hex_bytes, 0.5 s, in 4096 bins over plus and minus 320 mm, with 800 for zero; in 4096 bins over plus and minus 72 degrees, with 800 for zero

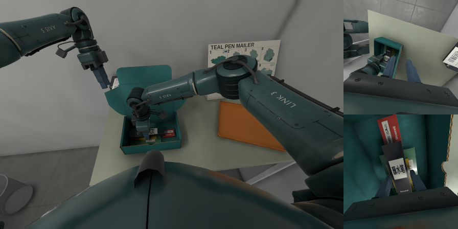R -113 510 325, 1 100 0, 12 0 -99, 49. L -268 319 432, 17 95 -27, -14 29 94, 30. Base. Head -7 50. Camera 549, 0 76 65, 100 0 0

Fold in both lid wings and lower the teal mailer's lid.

8EB80B5A27A17D08069B2800800800800800800BB3800800800800800
